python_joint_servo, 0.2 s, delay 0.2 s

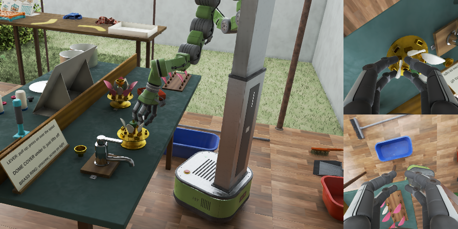R joints 29 -31 83 59 123 144 -97, 400 -375 210, 0 0 -100, -98 -19 1, 16, tips 18 -16 146, 18 16 146, -18 17 147, -18 -16 146. L joints 99 13 27 57 159 102 -49, 44 739 104, 14 25 -96, 15 95 27, 11, tips 18 14 146, 18 -13 146, -18 -14 146, -18 14 146. Torso joints 821. Base. Camera -817 1777 796, 50 -75 -43, -81 -58 6
right.servo_j([0.506, -0.539, 1.444, 1.025, 2.146, 2.510, -1.696])
right.gripper.move(0.016)
right.move_thumb(0.018, -0.016, 0.146)
right.move_index(0.018, 0.016, 0.146)
right.move_middle(-0.018, 0.017, 0.147)
right.move_ring(-0.018, -0.016, 0.146)
left.servo_j([1.720, 0.230, 0.479, 0.996, 2.770, 1.775, -0.864])
left.gripper.move(0.011)
left.move_thumb(0.018, 0.014, 0.146)
left.move_index(0.018, -0.013, 0.146)
left.move_middle(-0.018, -0.014, 0.146)
left.move_ring(-0.018, 0.014, 0.146)
torso.move(0.821)
base.move(0.000, 0.000, 0.000)

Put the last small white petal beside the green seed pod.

right.servo_j([0.512, -0.540, 1.445, 1.025, 2.146, 2.509, -1.701])
left.servo_j([1.723, 0.206, 0.506, 1.020, 2.754, 1.810, -0.878])
left.gripper.move(0.017)
left.move_thumb(0.018, 0.016, 0.147)
left.move_index(0.018, -0.016, 0.146)
left.move_middle(-0.018, -0.017, 0.147)
left.move_ring(-0.018, 0.018, 0.146)
